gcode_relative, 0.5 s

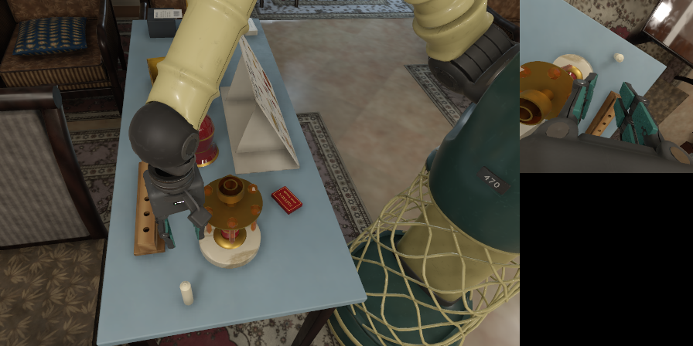R 762 -235 209, 0 -1 -100, 98 -17 0, 40. Base. Camera 850 92 747, -40 -52 -76, -84 53 7

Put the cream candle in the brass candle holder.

G91 G1 X28.5 Y42.5 Z-66.9 A0.1 B0.5 C-18.4 S40.4
